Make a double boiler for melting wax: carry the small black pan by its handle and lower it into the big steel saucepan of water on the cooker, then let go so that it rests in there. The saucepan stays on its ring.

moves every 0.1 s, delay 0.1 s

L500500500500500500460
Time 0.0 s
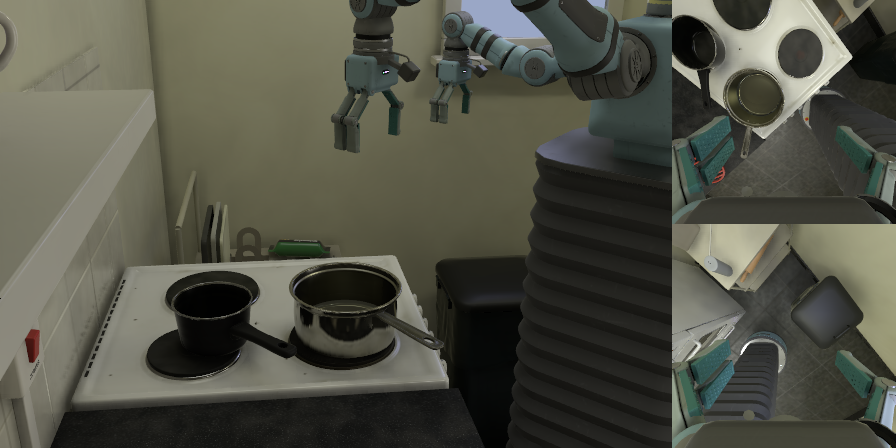C522 R574603696500600500564500577120e618565660 L514577539500600500563500577120e556503499

L497498496501500500460
L491494489502500501460
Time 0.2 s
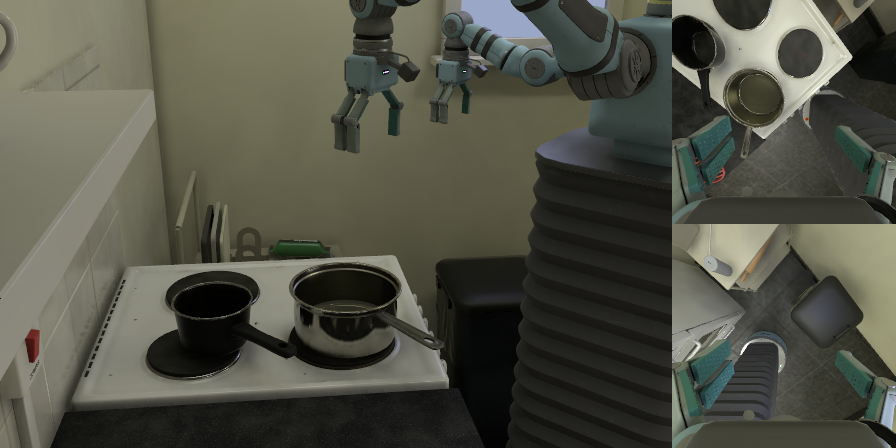C522 R574603696500600500564500577120e618565660 L514577539500600500563500577114e556503499

L482489480503500502460
L473486470503502504468
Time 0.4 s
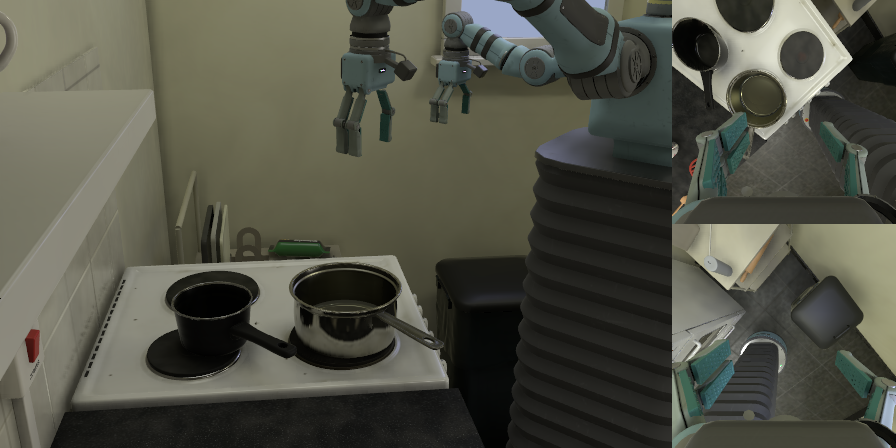C522 R574603696500600500564500577120e618565660 L512575536499600502563499577079e556505497

L468483464502504505500
L465482461502505507500
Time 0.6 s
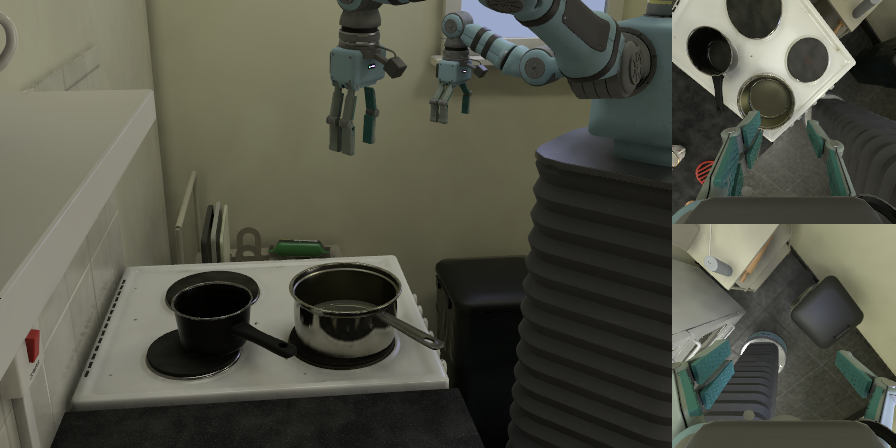C522 R574603696500600500564500577120e618565660 L506572530497600506565498576057e557508493

L465481460503504508500
L466482460505503508500
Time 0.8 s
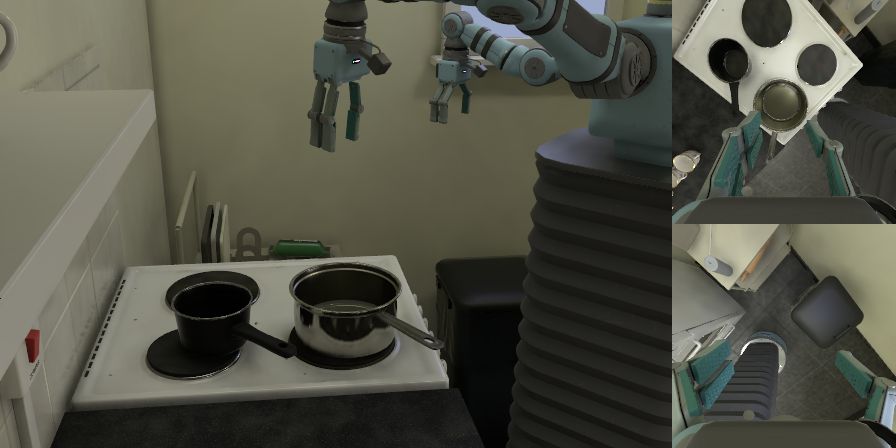C522 R574603696500600500564500577120e618565660 L499568521492599509568499574057e557511490

L468485461508501508500
L470490462511498509500
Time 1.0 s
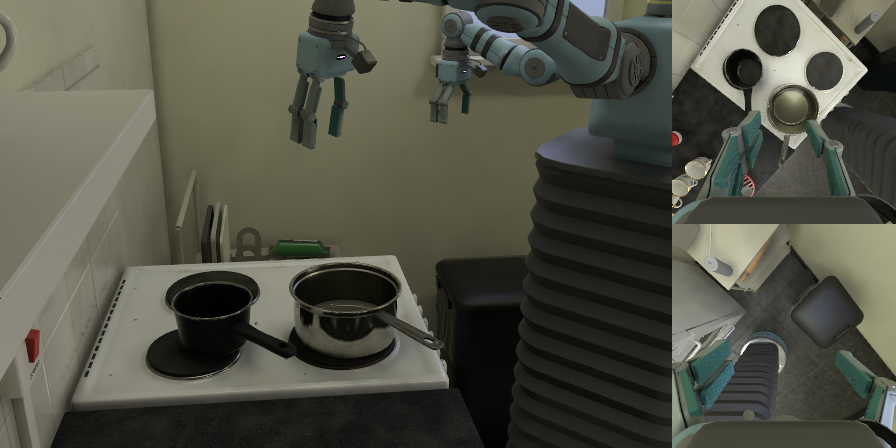C522 R574603696500600500564500577120e618565660 L493565515489599513569498572057e557514488

L472496463513496510500
L473502465514495510500
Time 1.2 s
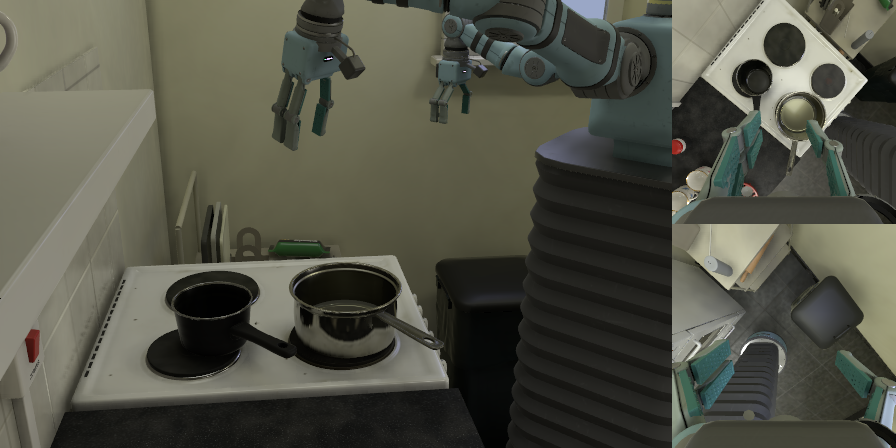C522 R574603696500600500564500577120e618565660 L487563507483596521569496573057e556517487

L474511465512496511500
L475519464509498513500
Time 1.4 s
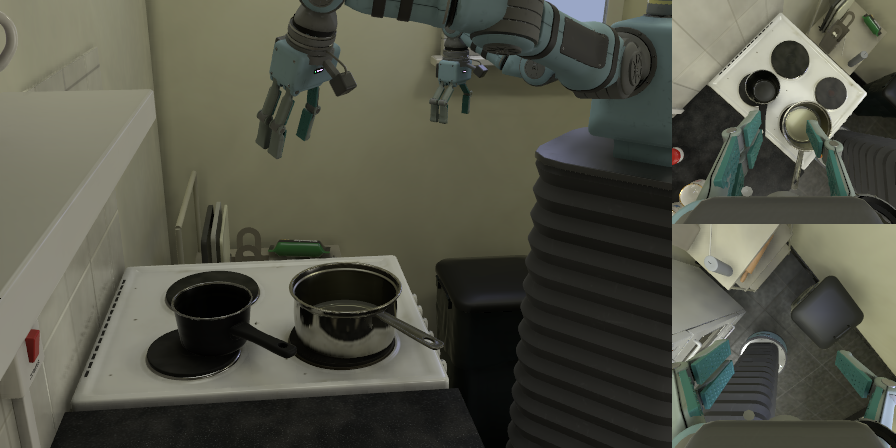C522 R574603696500600500564500577120e618565660 L482563500476592532567492574057e555521486

L479523468504501513500
L485520477499502511500
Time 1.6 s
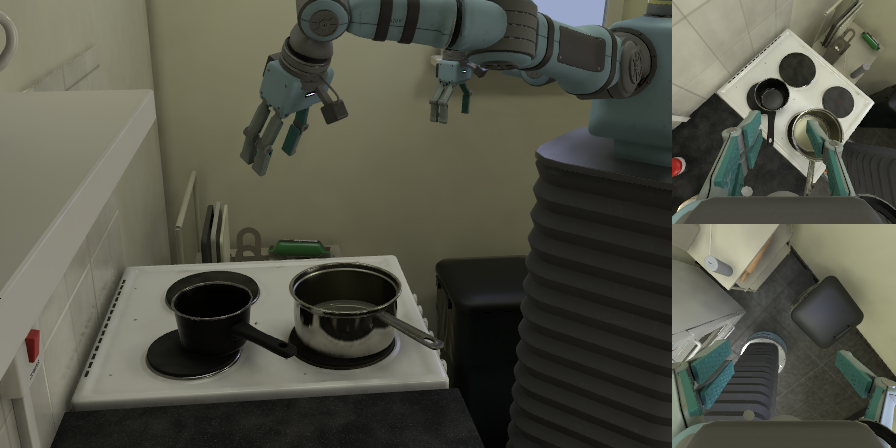C522 R574603696500600500564500577120e618565660 L477567493468587538567492574057e553526485

L490514486496502507500
hold
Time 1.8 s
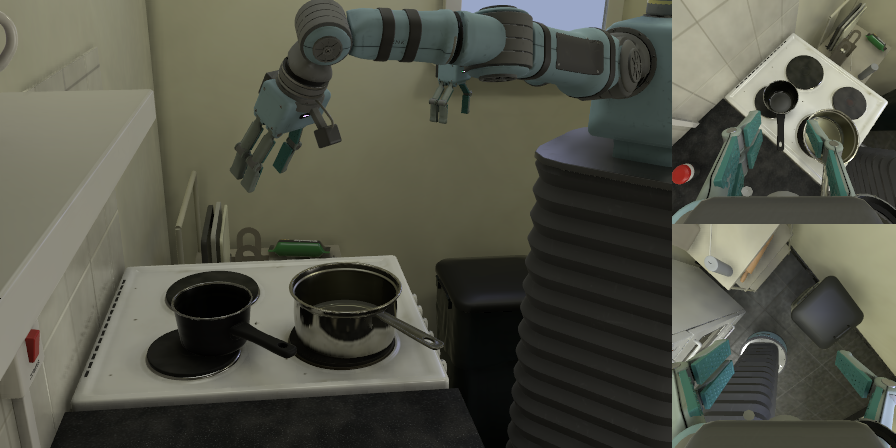C522 R574603696500600500564500577120e618565660 L474572488463584540569496573057e552530485

hold
hold
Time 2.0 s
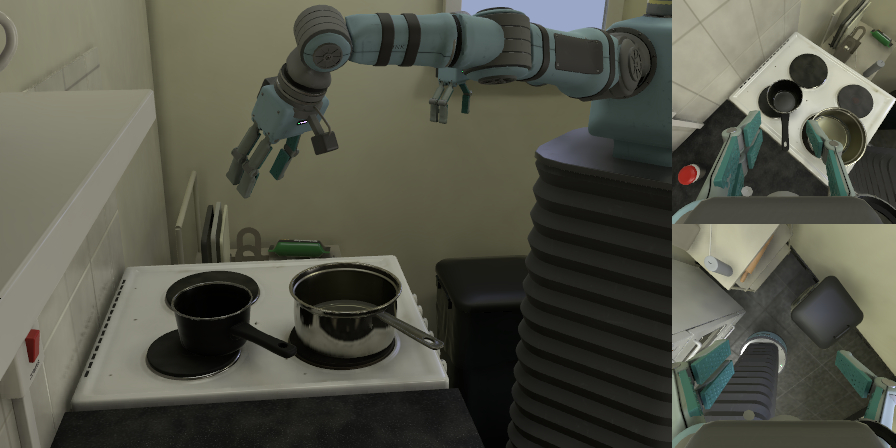C522 R574603696500600500564500577120e618565660 L473574486461584538569500572057e552530485

hold
hold
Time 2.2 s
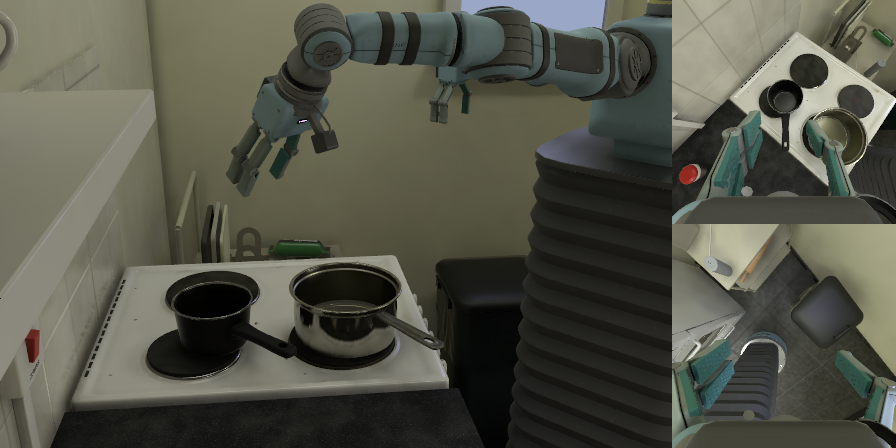C522 R574603696500600500564500577120e618565660 L473573486461584538569500572057e552530485

hold
R500503500e500503500 L500503500e500503500
R501508500e500508500 L500508500e500508500
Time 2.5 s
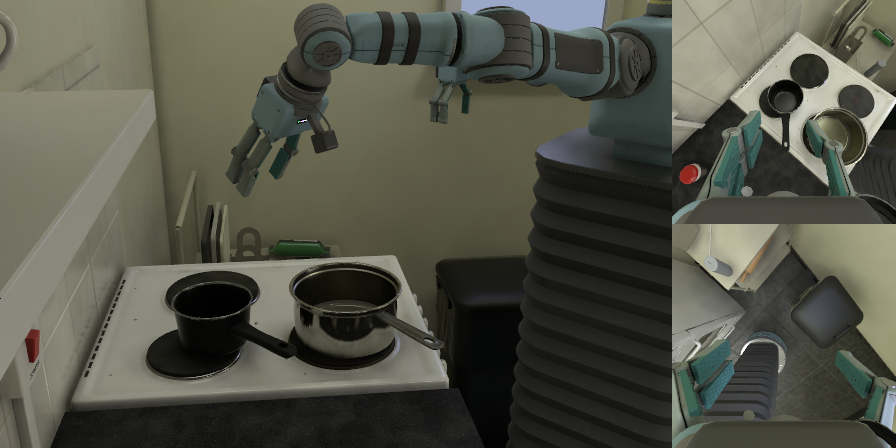C522 R574603696500600500564500577120e618565660 L473573486461584537569500572057e552530485

R501513500e500514500 L501513500e500514500
R500517500e500519500 L501517500e500519500
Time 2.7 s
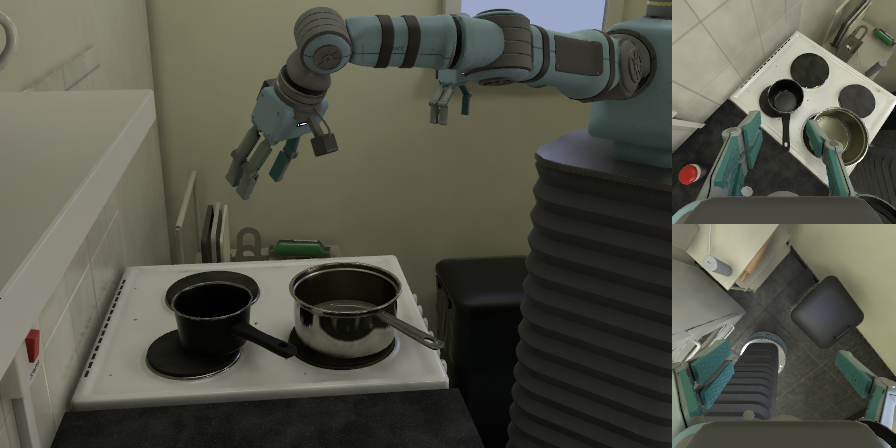C522 R574604696500600500564500577120e618566660 L473574486461584537569500572057e552532485

R500523500e500523500 L500523500e500524500
R500527500e500525500 L500527500e500525499
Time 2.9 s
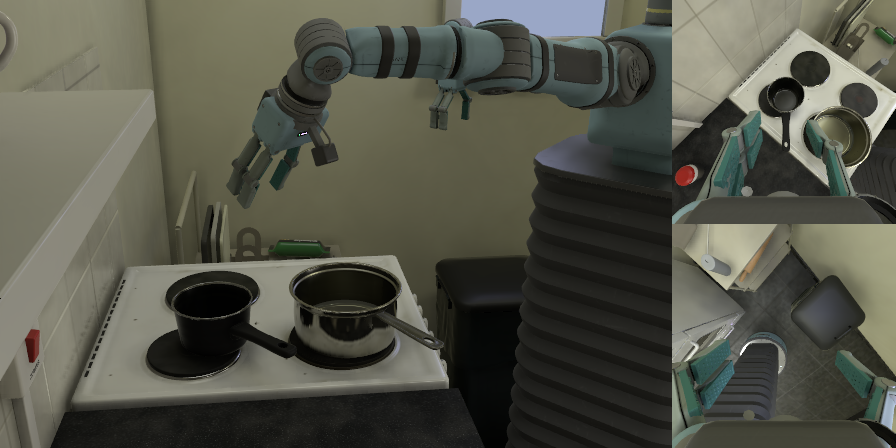C522 R574609696500600500564500577120e618570660 L473579486461584537569500572057e552535485

R500526500e501524500 L500526500e501524498
R501523500e500523500 L501523500e501523499
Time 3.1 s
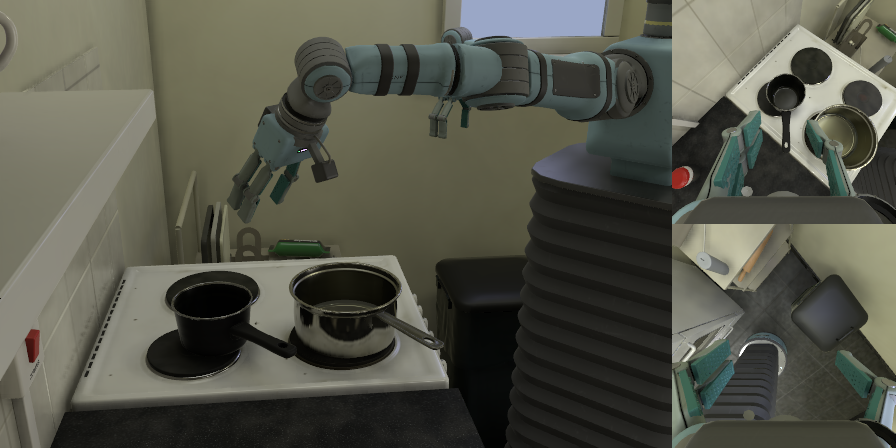C522 R574614696500600500564500577120e618575660 L473584486461584537569500572057e552541485

R501520500e500521500 L501520500e500521500
R501520500e500521500 L501519500e500521501
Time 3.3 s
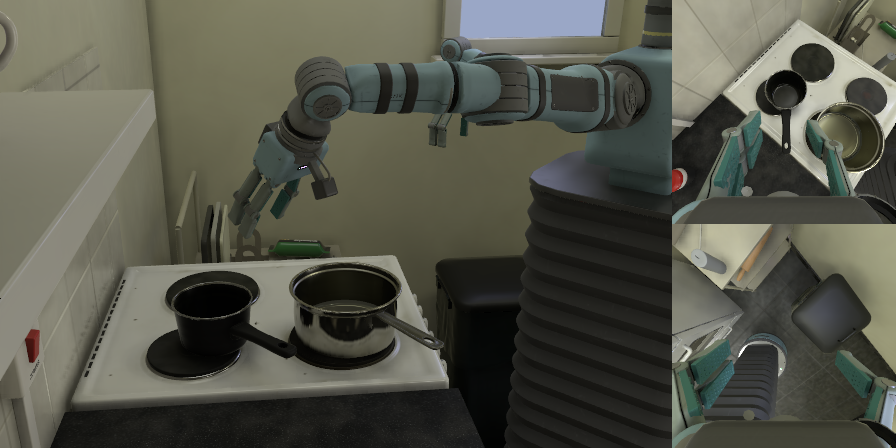C522 R574619696500600500564500577120e619580660 L473590486461584538569500572057e552546484

R500520500e500521500 L500520501e500521501
R500521500e500521500 L500521501e500522500
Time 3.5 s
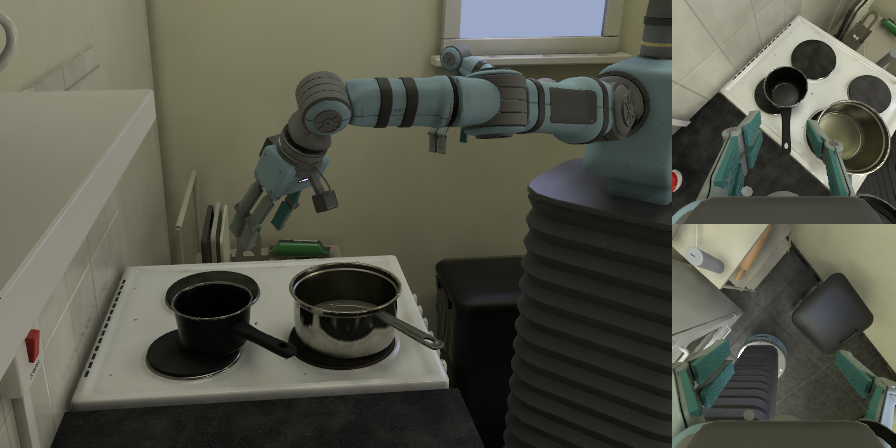C522 R574624696500600500564500577120e619585660 L473594486461584538569500572057e552550485

R500523500e500522500 L500522500e500522500
R500521500e500521500 L500520500e500521500
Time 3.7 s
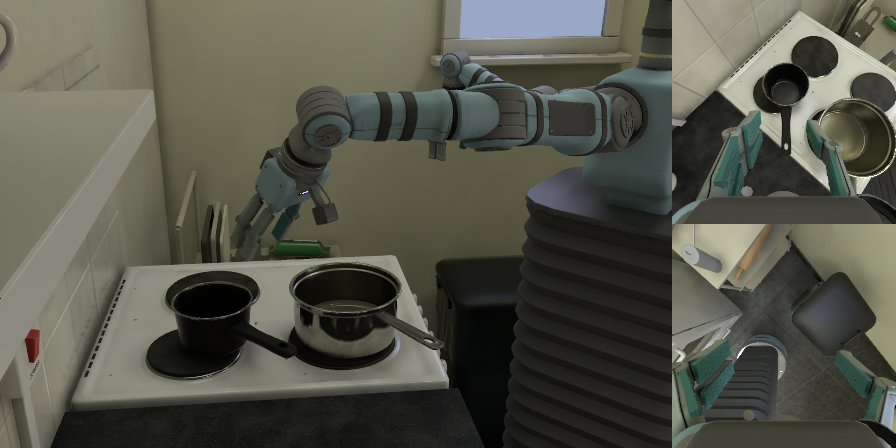C522 R574628696500600500564500577120e619589660 L473599486461584537569500572057e552555485

R500521500e500521500 L501521500e500521500
R501521500e500521500 L501521500e500522500
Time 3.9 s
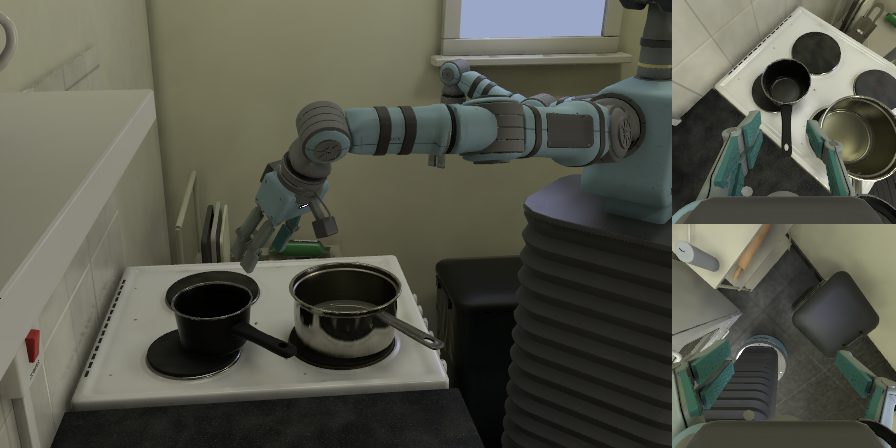C522 R574632696500600500564500577120e619594660 L473602486461584537569500572057e552559485

R501521500e500521500 L501521500e500521500
R500520501e500520500 L500520500e500521500
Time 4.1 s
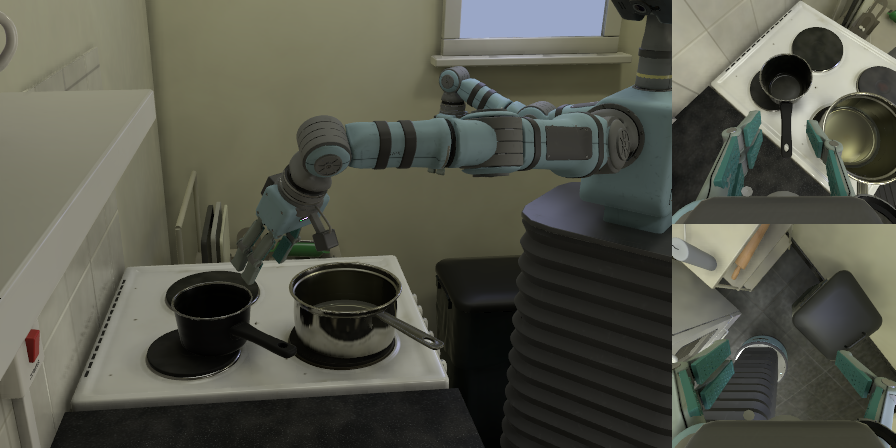C522 R574638696500600500564500577120e619598660 L473608486461584538569500572057e552564484

R500522500e500521500 L500521500e500522501
R500521500e500522500 L500521500e500522501
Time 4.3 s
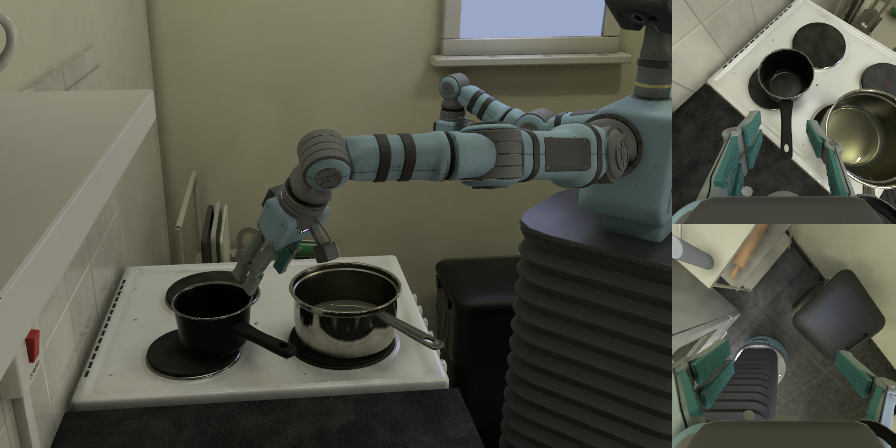C522 R574641696500600500564500577120e619603660 L473611486461584538569500572057e552568484

R500522500e500523500 L500522500e500523500
R500523500e500523500 L501523500e500523500
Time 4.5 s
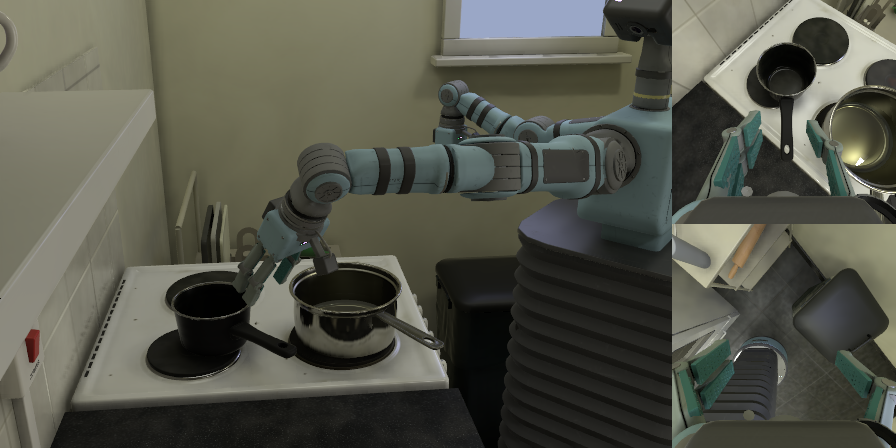C522 R574645696500600500564500577120e619607660 L473615486461584538569500572057e552573485

R501520500e500521500 L501520500e500521501
R501516500e500519501 L501516500e499519502
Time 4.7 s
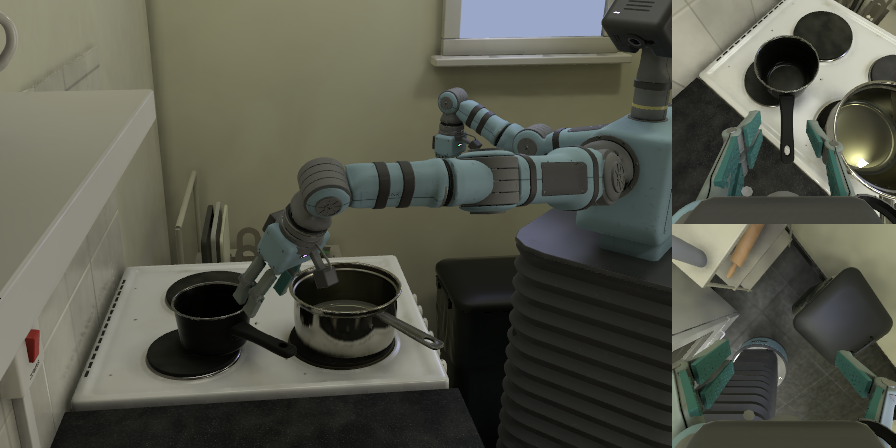C522 R574651696500600500564500577120e618612660 L473621486461584537569500572057e552578485

R500510500e499513501 L500510500e499513502
R500506500 L500505500
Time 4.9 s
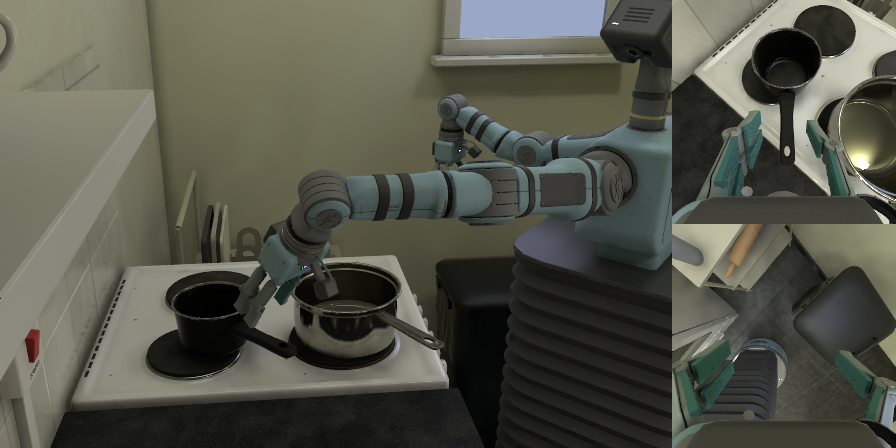C522 R574655696500600500564500577120e618616660 L473625486461584538569500572057e552582485

hold
hold
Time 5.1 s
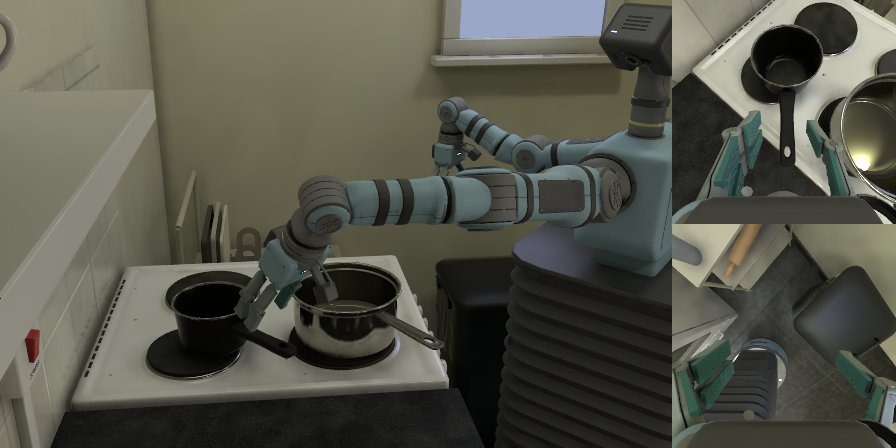C522 R574656696500600500564500577120e618618660 L473626486461584537569500572057e552583485

hold
hold
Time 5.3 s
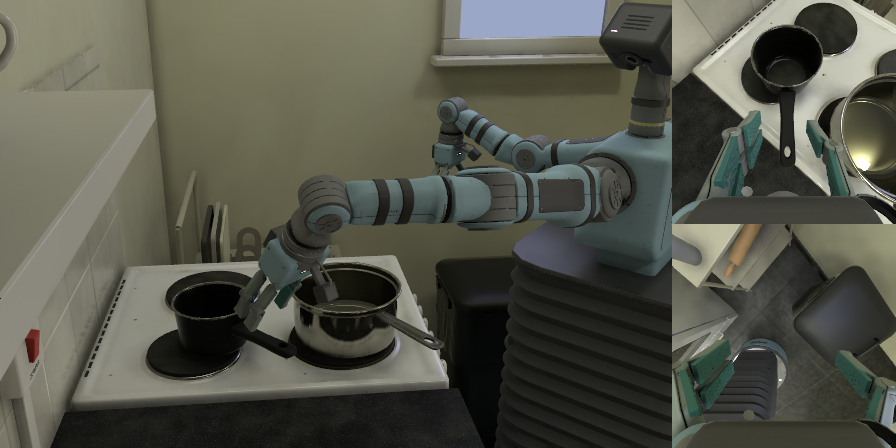C522 R574656696500600500564500577120e618618660 L473626486461584537569500572057e552583485

L501514503499500499494
L501527506499500498500
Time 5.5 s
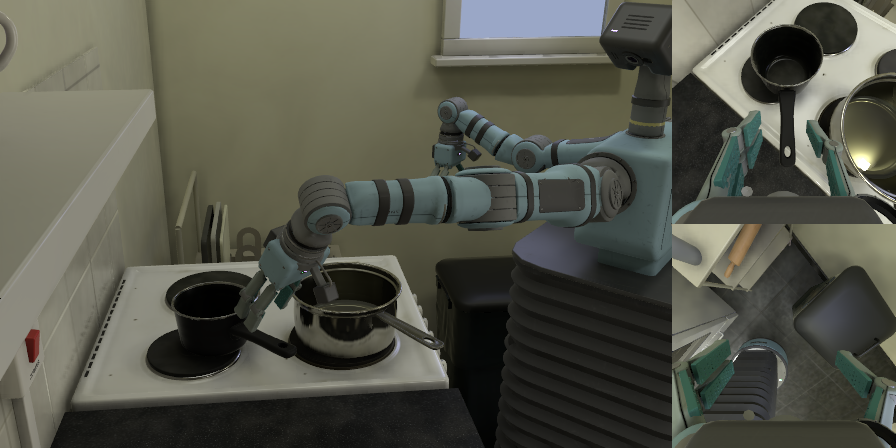C522 R574656696500600500564500577120e618618660 L473627486461584537569500572057e552583485

R500500500 L499536507498500498500
L497538505498500498500
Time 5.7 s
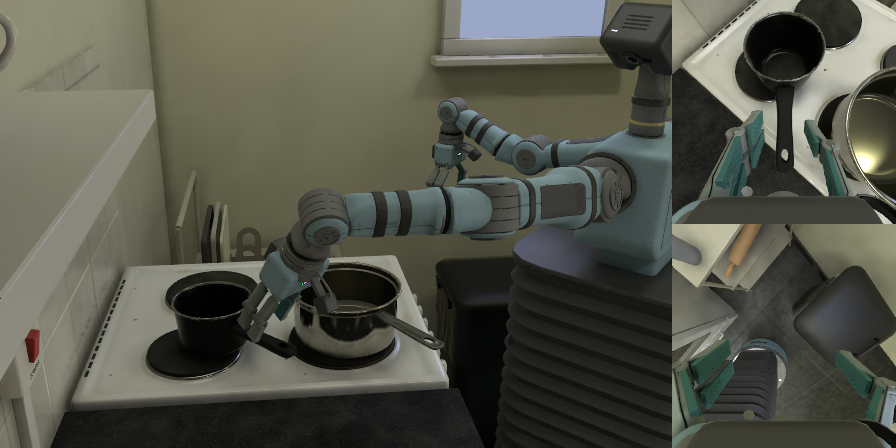C522 R574656696500600500564500577120e618618660 L473633488462585537569500572051e553586484

L497532503
L498520501
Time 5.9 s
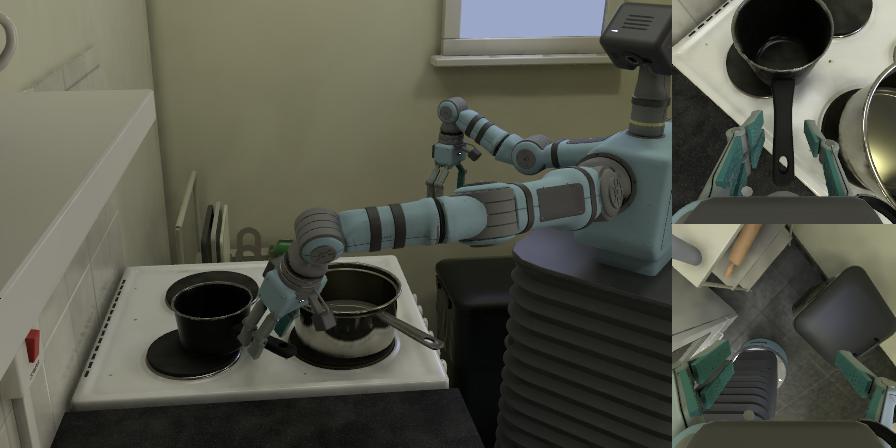C522 R574656696500600500564500577120e618618660 L472641489464586535569500572051e552588484

L499510501
L500503500
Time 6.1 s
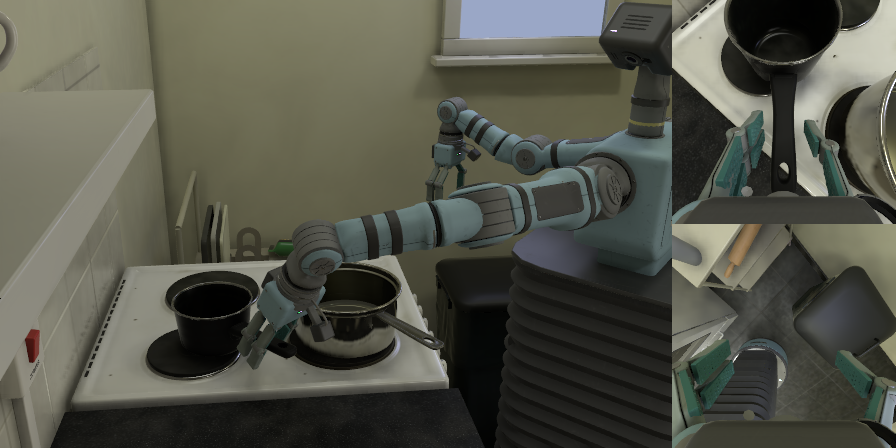C522 R574656696500600500564500577120e618618660 L472645489464586535569500572051e551589485

hold
L500500500500500500460
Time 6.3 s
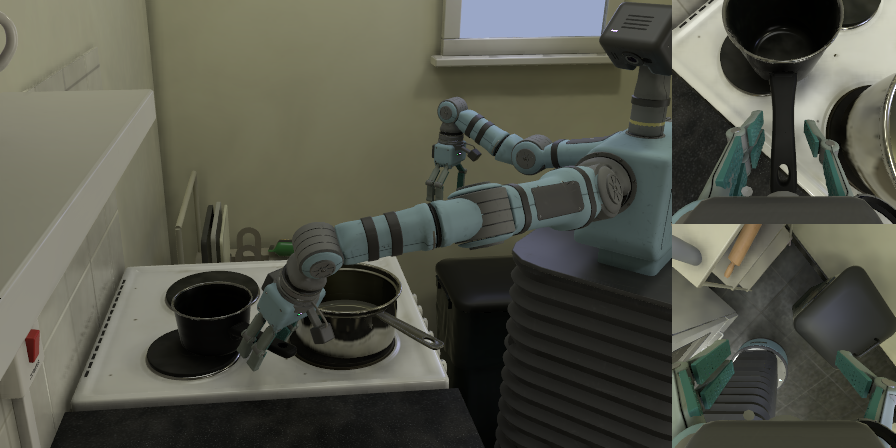C522 R574656696500600500564500577120e618618660 L472645489463586535569500572051e551589485

L500500500500500500460
L500500500500500500460
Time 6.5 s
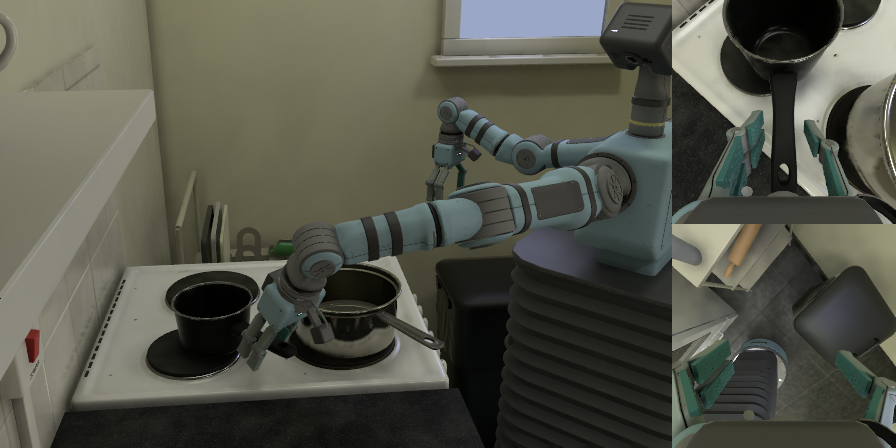C522 R574656696500600500564500577120e618618660 L472645489463586535569500572047e551589485

L501500500500500500460
hold
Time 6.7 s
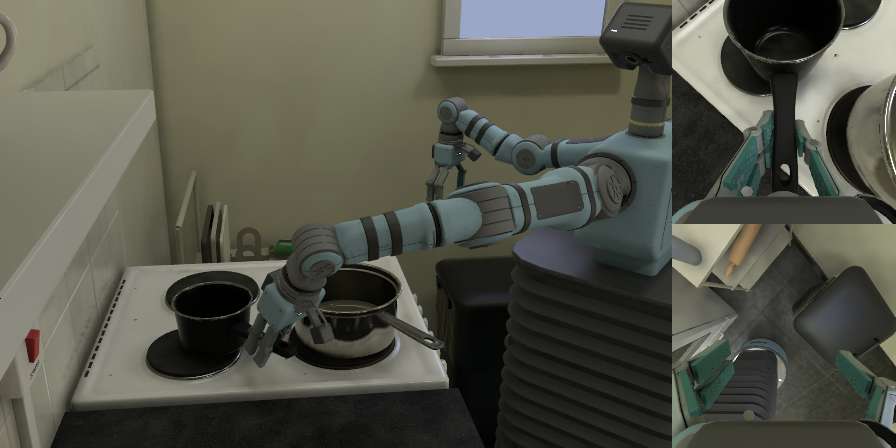C522 R574656696500600500564500577120e618618660 L472645489463586535569500572024e551589485

hold
hold
